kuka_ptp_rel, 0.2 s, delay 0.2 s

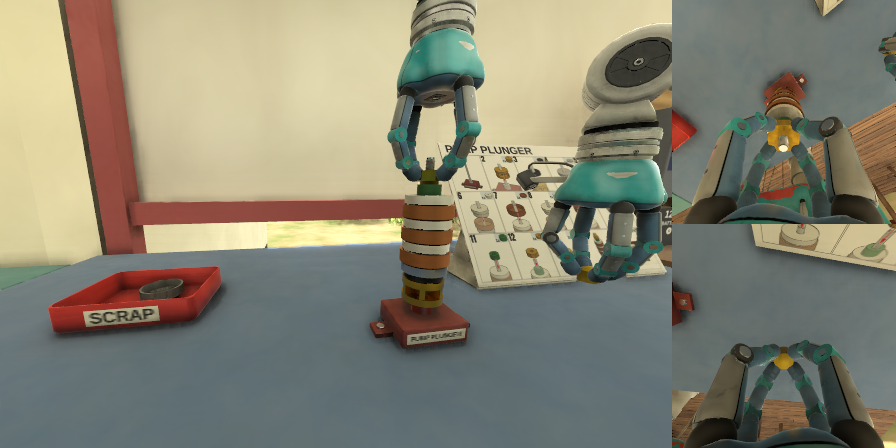R joints 94 65 -85 102 -79 81 -15, 481 -256 77, 0 0 -100, -33 -94 0, 16, tips 0 -15 123, 15 0 122, 0 15 123, -15 0 122. L joints 117 19 -80 69 -67 92 11, 450 -55 193, 1 1 -100, 45 -90 0, 26, tips 0 19 123, 20 0 123, 0 -20 123, -20 0 122. Torso joints 330. Base. Head 8 10. Camera 171 13 177, 98 14 -17, 14 -99 0

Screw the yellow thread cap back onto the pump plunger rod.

R: PTP_REL {A1 -0.15, A2 -0.03, A3 -0.06, A4 -0.08, A5 -0.07, A6 -0.12, A7 -0.10}
R: GRIP(1.3)
L: PTP_REL {A1 -0.63, A2 -0.41, A3 0.89, A4 -0.23, A5 -0.99, A6 0.61, A7 -21.75}
L: GRIP(11.4)
L: SET_thumb({thumb_x 0.0, thumb_y 1.2, thumb_z 1.7})
L: SET_index({index_x 1.5, index_y 0.0, index_z 1.9})
L: SET_middle({middle_x 0.0, middle_y -1.0, middle_z 2.0})
L: SET_ring({ring_x -1.4, ring_y 0.0, ring_z 1.4})
SET_torso({t1 0.9})
